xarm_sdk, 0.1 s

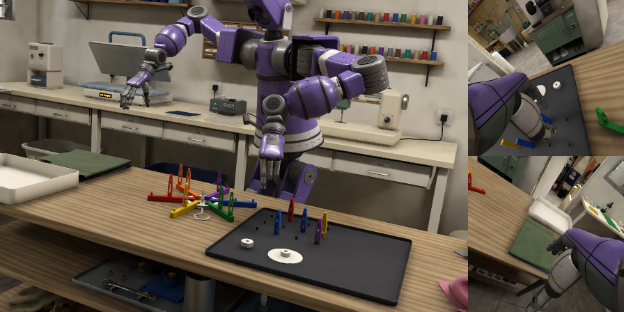R 371 -389 222, 0 0 -100, 95 30 0, 96, tips 15 -12 123, 21 106 124, 4 106 125, -13 107 122. L 410 415 127, 3 2 -100, -66 -75 -4, 21, tips 15 -21 124, 15 -72 125, 6 -44 73, -10 -40 66. Base. Camera 1321 1366 489, -63 -75 -22, -78 62 9
right.set_servo_cartesian([370.9, -389.2, 221.5, -180.0, 0.0, 107.3])
right.set_gripper_position(850)
right.move_thumb(15.0, -12.0, 123.1)
right.move_index(21.1, 105.6, 124.2)
right.move_middle(4.0, 106.3, 125.3)
right.move_ring(-12.5, 106.7, 121.6)
left.set_servo_cartesian([409.7, 415.0, 127.4, -177.9, -0.4, -41.4])
left.set_gripper_position(190)
left.move_thumb(14.5, -21.4, 124.0)
left.move_index(15.4, -72.1, 125.5)
left.move_middle(6.0, -43.7, 73.4)
left.move_ring(-10.0, -39.9, 66.0)
base.move(0.0, 0.0, 0.0)

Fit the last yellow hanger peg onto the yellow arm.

right.set_servo_cartesian([370.6, -389.2, 221.7, -180.0, 0.2, 107.3])
left.set_servo_cartesian([378.0, 458.8, 127.4, -178.5, -0.1, -47.9])
left.set_gripper_position(192)
left.move_thumb(14.6, -21.2, 123.9)
left.move_index(15.3, -72.0, 125.5)
left.move_middle(5.7, -44.0, 73.6)
left.move_ring(-10.0, -39.9, 66.2)
